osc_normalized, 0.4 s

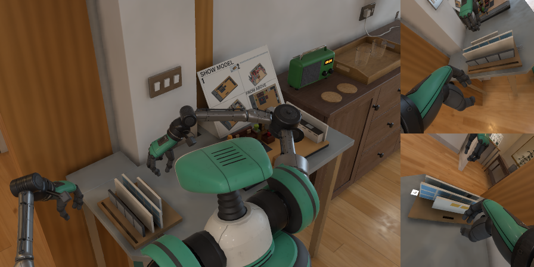R 519 -54 120, 0 -1 -100, 39 92 -1, 17, tips 15 31 124, 24 63 125, 6 62 125, -10 40 66, -22 39 59. L 522 279 144, -1 0 -100, -48 88 0, 32, tips 15 -23 125, 24 -70 126, 7 -70 125, -10 -40 66, -21 -39 60. Base. Camera -401 517 1070, 63 -51 -59, -63 -77 -1

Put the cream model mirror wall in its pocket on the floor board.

[-0.063, 0.564, 0.025, -0.005, 0.012, 0.423, 0.64, 0.000, 0.000, 0.000, 0.000, 0.000, 0.000, 0.000, 0.000, 0.000, 0.000, 0.000, 0.000, 0.000, 0.000, 0.000, 0.000, 0.000, 0.000, 0.000, 0.000, 0.000, 0.33, 0.000, 0.000, 0.000, 0.000, 0.000, 0.000, 0.000, 0.000, 0.000, 0.000, 0.000, 0.000, 0.000, 0.000, 0.000, 0.000, 0.000, 0.000]
